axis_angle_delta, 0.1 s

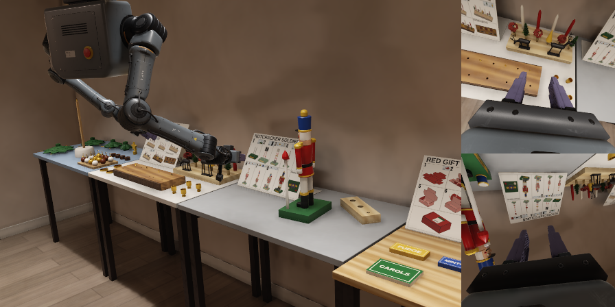R 293 -438 1062, 95 7 -29, -8 100 0, 40. L 513 206 1079, 71 -20 -68, -27 -96 0, 47. Base. Camera -1333 -1355 1532, 84 49 -23, 49 -87 -7

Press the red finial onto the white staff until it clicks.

right position: 0.0 -0.3 0.1; rotation: -0.91 -0.30 0.30 0.2
left position: 0.0 -0.3 0.0; rotation: -0.96 -0.15 0.24 0.1
base: 0.0 0.1 0.0
